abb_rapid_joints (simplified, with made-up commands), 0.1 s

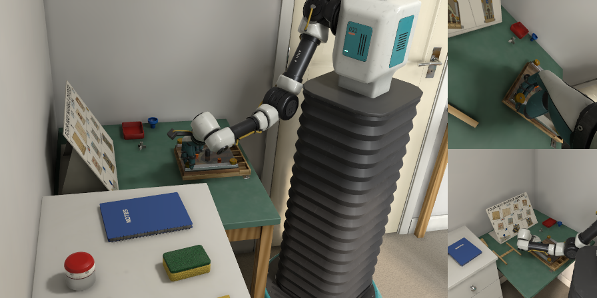R joints 22 2 65 -32 -102 112, 431 -351 61, 0 0 -100, -43 -90 0, 18, tips 13 30 124, 23 63 125, 6 62 125, -10 43 56, -22 41 51. Torso joints 452. Base. Camera 1473 763 978, -64 -59 -49, -70 71 6
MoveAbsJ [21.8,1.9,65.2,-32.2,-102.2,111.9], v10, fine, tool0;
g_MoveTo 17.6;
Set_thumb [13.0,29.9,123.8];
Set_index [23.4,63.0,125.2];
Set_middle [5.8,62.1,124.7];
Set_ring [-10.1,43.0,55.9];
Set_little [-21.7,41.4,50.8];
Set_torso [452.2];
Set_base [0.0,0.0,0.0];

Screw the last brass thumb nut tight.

MoveAbsJ [21.1,2.0,66.5,-32.6,-101.5,109.7], v60, fine, tool0;
g_MoveTo 3.5;
Set_thumb [14.5,35.9,122.8];
Set_index [22.9,60.0,124.7];
Set_middle [5.8,59.6,124.2];
Set_ring [-10.2,43.3,55.7];
Set_little [-21.1,41.0,51.3];
Set_base [0.1,-0.3,0.0];
